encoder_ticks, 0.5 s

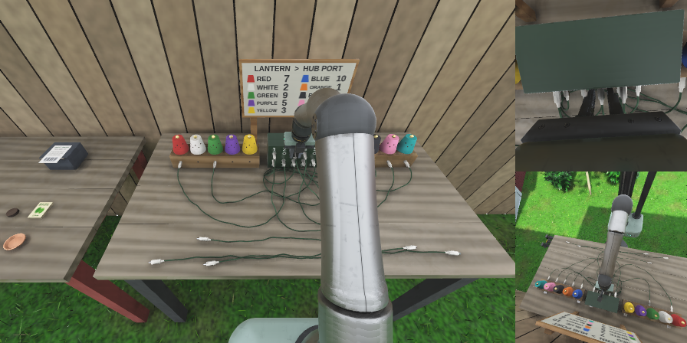R joints -2 44 -4 82 6 39 -5, 702 -3 94, 26 1 -97, 1 -100 0, 22. Torso joints 490. Base. Head 0 46. Camera 13 150 703, 70 0 -72, 0 -100 0
2020,2547,1997,2980,2112,2497,1992,22,490,0,0,2048,2048,2569

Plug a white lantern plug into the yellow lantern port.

2020,2464,2018,3068,2104,2491,1950,22,490,0,0,2048,2048,2569
